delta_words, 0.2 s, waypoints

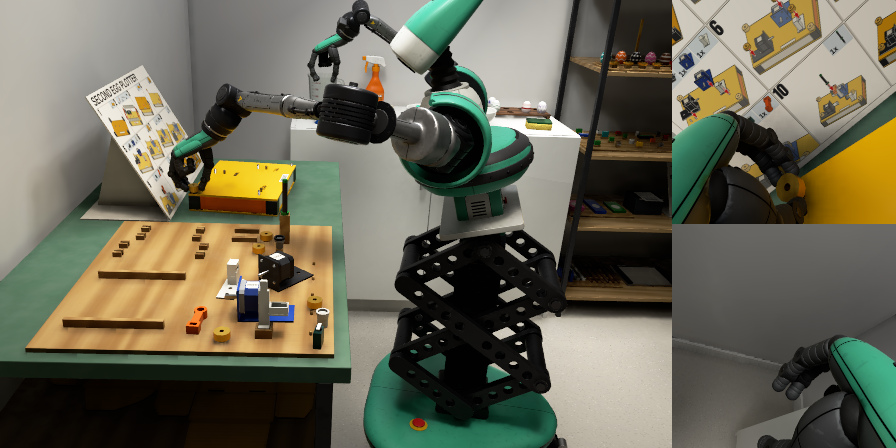R -24 326 1971, 0 100 0, -92 0 38, 40, tips 15 19 125, 23 74 126, 6 74 125, -10 40 66, -22 39 60. L -300 467 1338, 1 100 -1, 100 -1 -9, 17, tips 17 -31 124, 24 -63 124, 6 -62 124, -10 -42 56, -22 -42 51. Base. Camera 1378, 1 38 92, 100 -3 0

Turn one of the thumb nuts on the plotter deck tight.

R right 0 tipaway 0 open 1t500500500i500500500m500500500r499500500l500500500 L left 1 up 1 near 2 tipaway 1 cw 25 close 15t498486496i499507499m500504499r500500500l500500500 B500500500
